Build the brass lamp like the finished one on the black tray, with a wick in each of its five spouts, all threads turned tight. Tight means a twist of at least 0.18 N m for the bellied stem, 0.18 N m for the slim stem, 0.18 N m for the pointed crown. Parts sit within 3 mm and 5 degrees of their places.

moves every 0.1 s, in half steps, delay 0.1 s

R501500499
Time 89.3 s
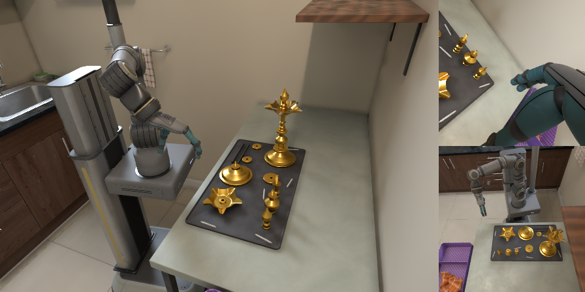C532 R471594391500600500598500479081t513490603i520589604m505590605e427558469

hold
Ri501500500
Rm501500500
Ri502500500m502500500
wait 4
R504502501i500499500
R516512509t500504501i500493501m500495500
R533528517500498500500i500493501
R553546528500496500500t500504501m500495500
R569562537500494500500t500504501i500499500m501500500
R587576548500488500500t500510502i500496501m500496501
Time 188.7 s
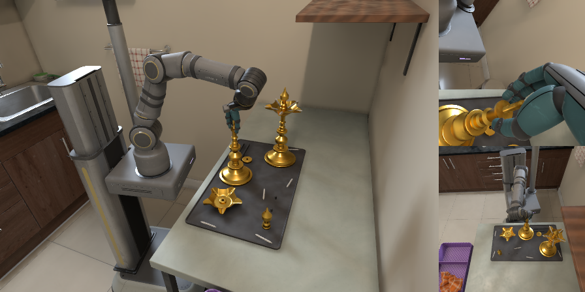C532 R507613451500600500468500595024t513521604i519558605m505556605e450562465

R500498500500614500500m500496499
R499498499500638500500t502510498
R499498501500648500500
R499498501501652499500i499497500
R499498501501652499500m500496499e356504525
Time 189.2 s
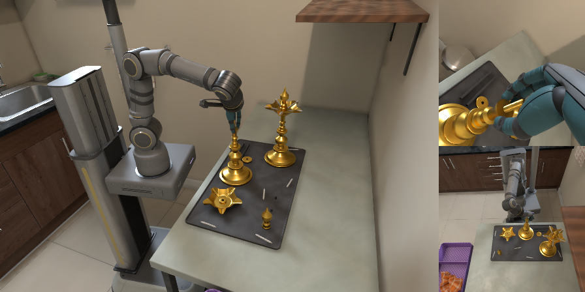C532 R507613451499600499550501587020t512523604i520556604m505555604e426558466

R500498500501652499500t503510498i499496500
R501498501500652500500i500496499m500495499
R501498501499652499500
R501498501499650499500
R501500501497650497500
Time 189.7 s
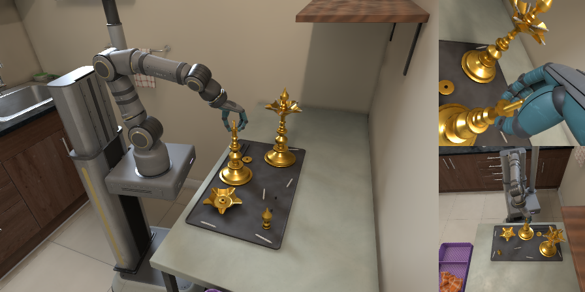C532 R507613451498600501600502495019t511524604i520556605m505555605e408561477

R501500501499650499500
R503500500497652500500e565510583
R503500500497652500500
R503500500497654500500
R501502499497650500500
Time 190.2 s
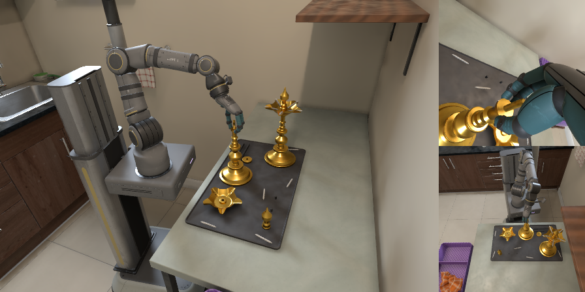C532 R507613451499600501542501409019t512524604i520556605m505556605e420562492

R501500499497628500500t504509498i499494499m500494498
R501498499499606499500e586490452
R500496497499588499500e578512510
R500498497499586499500
R501500499500604500500
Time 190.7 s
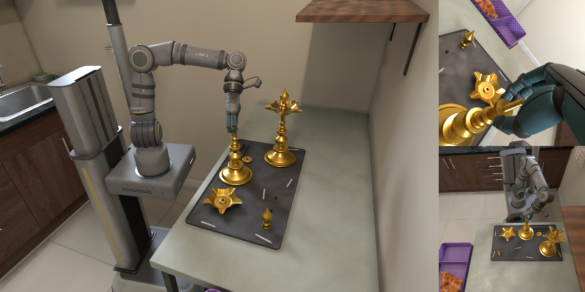C532 R507613451500600500460500408019t513523604i520555605m506554605e439562489

R501500499501614501500t502505499i499498499m499498499
R503502497501588501500t501504499
R501502499501548501500m500499499
R500500497t501506499m500498499
Rt502509498i499495499m500496499
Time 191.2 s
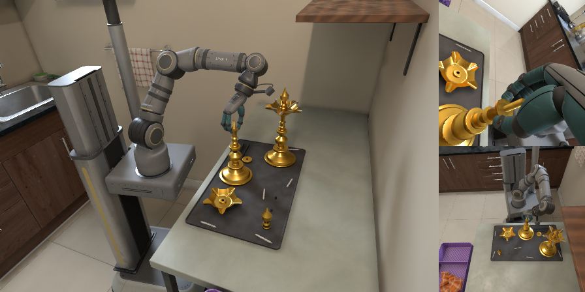C532 R507613451499600500416500445020t513523604i520556605m505555605e455570496

Rt502507498i500497499m500497499
hold
hold
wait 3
R500498497500492500500t501505499m500498499
R500498497500476500500t500501500i500499500m500499500
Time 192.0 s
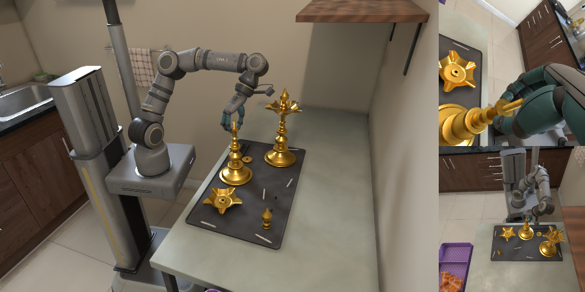C532 R507613451499600500415500447020t514523604i520556605m505554605e455570495

R498498496500438500500t500499500i500501500m500501500
R498496496501402499500t500499500i500502500m500502500e400448467
R500498497500384500500t500499500i500502500m500502500
R501502499500384500500e387460463
R504506498500384500500i500499500e400488505
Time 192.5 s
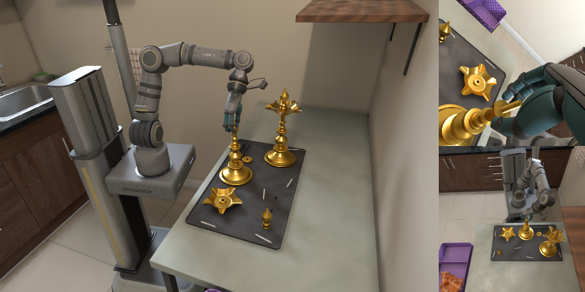C532 R507612451500600500463500407025t514520605i520558605m505556605e437561489

R503504500500378500500i500499500
R501498501500368500500
R500494500500360500500m500502500
R501496499501358499500t499500500i500501500
R501496499501356499500
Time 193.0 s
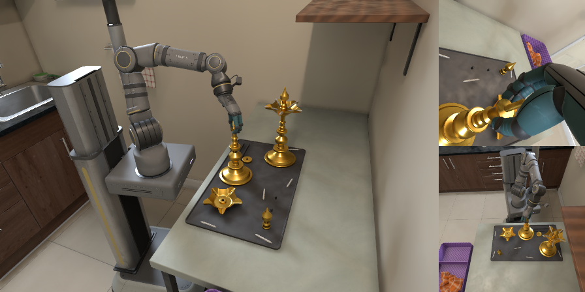C532 R507613451499600501545501411025t514520604i520557605m505558605e420562493

R500498497500358497500i500501500
R500498497500358497500
R501500496499358499500
R501500496499356499500
R503502497499356499500e557482427
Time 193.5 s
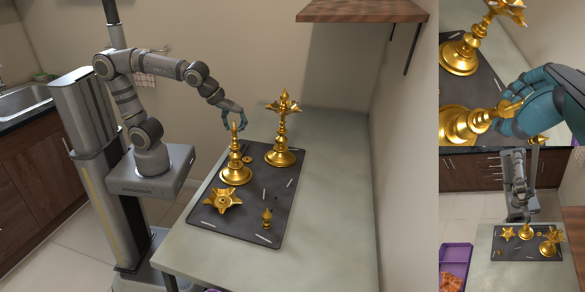C532 R507613451499600501600501504026t513520604i520558605m505559605e408560473

R503502497501356499500t500499500
R503500497500374497500
R503498497500416497500i500501500
R501498499500458497500
hold
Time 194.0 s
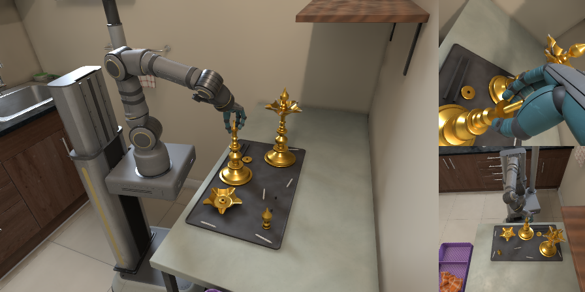C532 R507613451500600500570500571027t513520604i520559605m505559605e422558466

hold
hold
R500500497500504500500t500502500m500499500
R500500497500508500500t500504500i500496500m500496500
R501500499500522500500
R501500499499540501500t500501500i500498500m500499500
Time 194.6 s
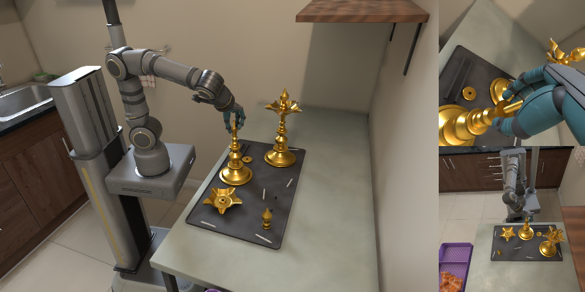C532 R507613451500600500571500571023t513522605i520557605m505556605e422558466

R501500499500572503500t500504499i500501500
R501500499500602500500t500508498i499499500m500498499
R500500500500624500500t501511497i499497499m500496498
R500498500499632499500t501509498
R503498500499636499500t502509498i499495499m500495499
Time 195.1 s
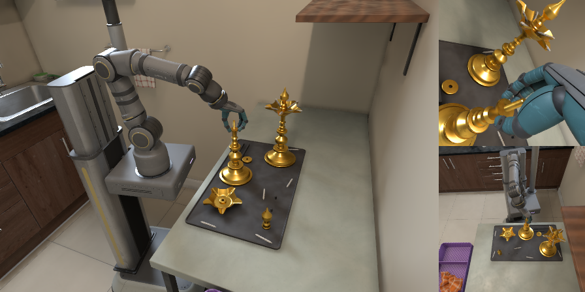C532 R507613451499600500600501508020t512524604i520557605m505556605e409560473

R503498500499636499500
R503498500499636499500
R503498500500636497500e549508582
R504500498500636497500
R503500497499636499500
